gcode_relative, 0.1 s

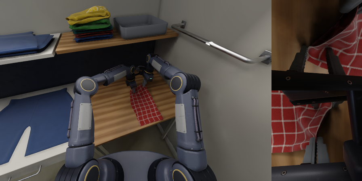R 626 -63 833, -7 21 -97, 94 33 1, 2. L 624 22 774, 3 -12 -99, -94 -34 1, 36. Base. Head 0 47. Camera 53 0 1382, 68 0 -73, 0 -100 0

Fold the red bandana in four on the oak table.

T1 G91 G1 X0.0 Y0.0 Z0.0 A0.0 B0.0 C0.0 S1.2
T2 G91 G1 X0.0 Y0.2 Z0.5 A0.2 B0.1 C0.0 S33.2
